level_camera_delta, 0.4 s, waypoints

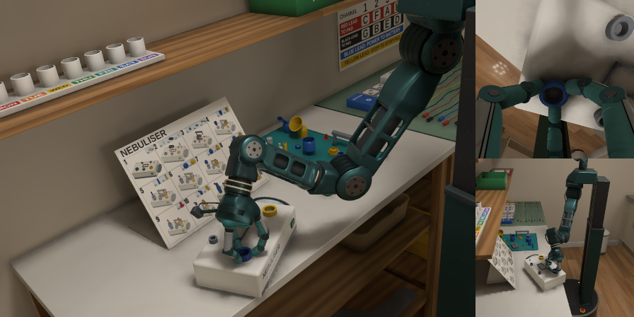R -81 735 931, 0 100 1, 53 -1 85, 32, tips 0 -26 152, 21 12 151, -20 11 152. Base. Camera 827, -6 47 88, 99 13 0

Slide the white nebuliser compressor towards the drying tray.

R496500500500503500484t500536479i459476467m539477467 B500500500
